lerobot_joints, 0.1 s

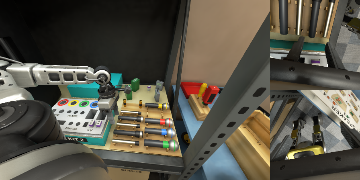R joints 117 48 -80 128 -57 101 -95, 281 -152 1167, 0 0 -100, 0 -100 0, 110. L joints 85 99 -95 130 -87 77 -27, 273 351 960, -1 -18 -98, -83 -55 10, 48. Torso joints 456. Base. Head 43 35. Camera 104 60 1345, 59 56 -58, 68 -73 0
{"right_j1.pos": 116.8, "right_j2.pos": 48.1, "right_j3.pos": -80.1, "right_j4.pos": 128.2, "right_j5.pos": -57.1, "right_j6.pos": 101.1, "right_j7.pos": -95.1, "right_grip.pos": 100, "left_j1.pos": 84.8, "left_j2.pos": 99.5, "left_j3.pos": -95.2, "left_j4.pos": 130.4, "left_j5.pos": -86.9, "left_j6.pos": 76.6, "left_j7.pos": -26.6, "left_grip.pos": 44, "t1.pos": 455.6, "forward.pos": 0.0, "left.pos": 0.0, "turn_left.pos": 0.0, "pan.pos": 43.2, "tilt.pos": 35.4}

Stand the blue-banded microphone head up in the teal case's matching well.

{"right_j1.pos": 116.8, "right_j2.pos": 48.1, "right_j3.pos": -80.1, "right_j4.pos": 128.1, "right_j5.pos": -57.1, "right_j6.pos": 101.1, "right_j7.pos": -95.2, "right_grip.pos": 100, "left_j1.pos": 83.4, "left_j2.pos": 84.6, "left_j3.pos": -94.8, "left_j4.pos": 125.1, "left_j5.pos": -88.5, "left_j6.pos": 78.8, "left_j7.pos": -18.4, "left_grip.pos": 44, "t1.pos": 455.6, "forward.pos": -0.3, "left.pos": 0.0, "turn_left.pos": 0.0, "pan.pos": 43.2, "tilt.pos": 35.4}
